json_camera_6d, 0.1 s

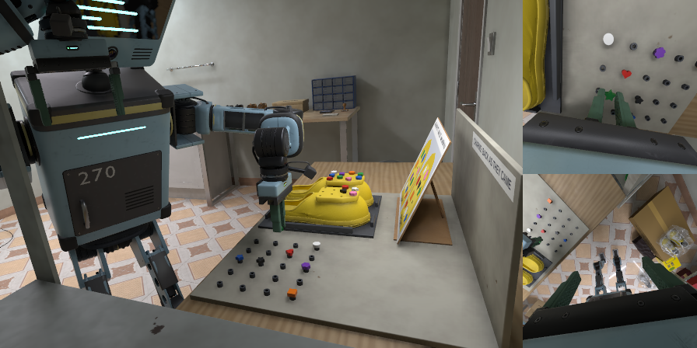R -312 -107 602, 10 96 27, -78 25 -58, 110. L 44 127 845, 9 96 26, -38 28 -88, 19. Base. Camera 440, -10 -96 -28
{"right": {"position": [-0.312, -0.107, 0.602], "rotation": [0.621, 0.155, -0.768, -0.777, 0.246, -0.579], "gripper": 0.110}, "left": {"position": [0.044, 0.127, 0.845], "rotation": [0.918, 0.018, -0.396, -0.385, 0.275, -0.881], "gripper": 0.019}, "base": [0.000, 0.000, 0.000]}

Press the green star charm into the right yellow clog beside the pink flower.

{"right": {"position": [-0.312, -0.108, 0.602], "rotation": [0.621, 0.155, -0.768, -0.778, 0.246, -0.579], "gripper": 0.110}, "left": {"position": [0.083, 0.090, 0.857], "rotation": [0.919, 0.018, -0.394, -0.383, 0.277, -0.881], "gripper": 0.000}, "base": [0.000, 0.000, 0.000]}
